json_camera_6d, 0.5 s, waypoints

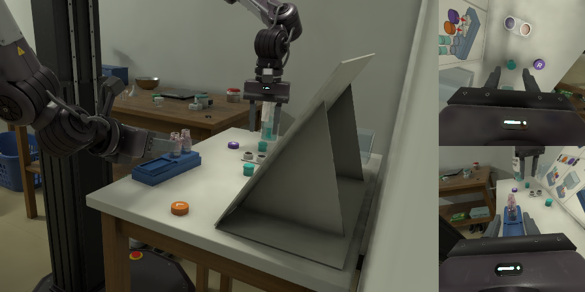R -122 -7 695, 52 7 85, 82 21 -52, 48. L 114 -47 887, -5 95 31, -97 -13 23, 48. Base. Camera 289, 5 -95 -31
{"right": {"position": [-0.122, -0.007, 0.695], "rotation": [0.218, -0.975, -0.050, 0.824, 0.212, -0.525], "gripper": 0.048}, "left": {"position": [0.114, -0.047, 0.887], "rotation": [-0.255, 0.292, -0.922, -0.966, -0.126, 0.227], "gripper": 0.048}, "base": [0.000, 0.000, 0.000]}

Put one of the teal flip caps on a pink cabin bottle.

{"right": {"position": [-0.094, -0.003, 0.741], "rotation": [0.218, -0.975, -0.050, 0.824, 0.212, -0.525], "gripper": 0.044}, "left": {"position": [0.115, -0.041, 0.890], "rotation": [0.334, 0.306, -0.891, -0.941, 0.058, -0.333], "gripper": 0.042}, "base": [0.000, 0.000, 0.000]}
